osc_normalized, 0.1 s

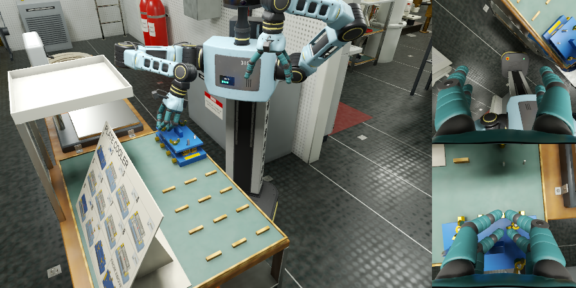R 421 -197 110, 31 -33 -89, -70 -71 2, 3, tips 19 -10 131, 19 9 131, -19 12 132, -19 -8 131. L 373 177 340, 0 0 -100, 0 -100 0, 112, tips 19 66 131, 19 -66 131, -19 -66 131, -19 66 131. Base. Camera 1299 331 710, -78 -28 -56, -33 94 -2

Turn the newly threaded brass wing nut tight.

[0.023, -0.049, 0.000, 0.000, 0.000, 0.000, 0.95, 0.000, 0.000, 0.000, 0.000, 0.000, 0.000, 0.000, 0.000, 0.000, 0.000, 0.000, 0.000, 0.000, 0.000, 0.000, 0.000, 0.000, 0.000, -1.00, 0.000, 0.000, 0.000, 0.000, 0.000, 0.000, 0.000, 0.000, 0.000, 0.000, 0.000, 0.000, 0.000, 0.000, 0.000]
